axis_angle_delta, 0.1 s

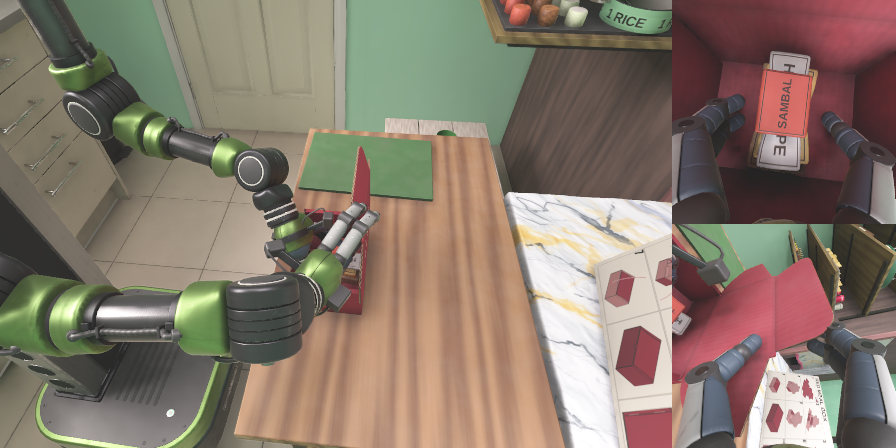R 623 -6 216, 42 90 -8, 18 0 98, 50, tips 0 -33 145, 12 34 147, -12 33 146. L 567 62 22, 55 8 -83, 5 -100 -6, 85, tips 0 51 145, 12 -50 147, -12 -52 147. Base. Camera 641 -389 663, -9 65 -75, 99 13 -1

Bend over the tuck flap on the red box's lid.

right position: -0.9 0.1 -0.5; rotation: 0.02 -0.98 -0.19 14.7; gripper: 4.9; thumb: 0.0 0.0 0.0; index: 0.0 -0.1 0.0; middle: 0.0 0.1 0.0
left position: -0.1 0.1 -0.9; rotation: -0.62 0.69 -0.37 1.0; gripper: 8.5; thumb: 0.0 0.2 0.1; index: 0.0 0.0 0.0; middle: 0.0 0.4 0.1
base: 0.0 0.0 0.0
